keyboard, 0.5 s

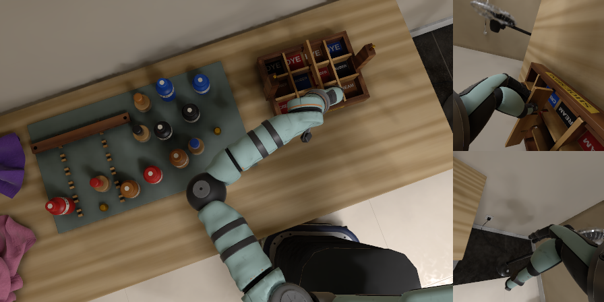R 763 926 93, 0 100 0, 31 0 95, 81, tips 13 -10 103, 18 89 104, 3 90 105. L 261 1094 292, -9 90 42, -96 4 -28, 1, tips 13 -32 104, 18 -46 105, 4 -46 105. Base. Camera 1978, 0 99 12, 100 0 0

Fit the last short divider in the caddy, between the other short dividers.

L> d1 f10 s1 x1
